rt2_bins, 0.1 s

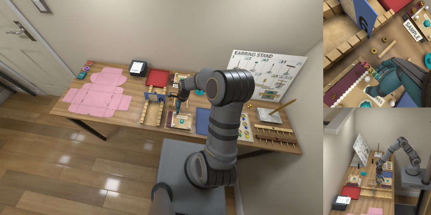R 378 127 36, -66 0 -75, 75 0 -66, 44, tips 13 11 104, 18 67 106, 3 68 106. Base. Head 9 60. Camera 6 170 708, 50 8 -86, 16 -99 0

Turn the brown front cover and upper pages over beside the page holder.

0 128 128 131 128 140 128 117 128 128 128 128 128 128 128 128 128 128 128 128 128 128
